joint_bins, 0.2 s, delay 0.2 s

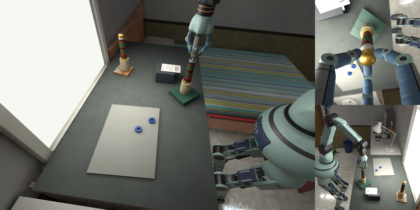R joints 22 12 103 4 57 -166, 414 -165 261, 0 0 -100, -79 62 0, 25, tips 0 -20 146, 18 11 147, -18 11 147. Torso joints 263. Base. Camera 445 460 573, 12 -66 -74, -97 -24 5

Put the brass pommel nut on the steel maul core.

128 129 129 128 126 128 19 128 128 128 128 128 128 128 128 128 128 128 128 128
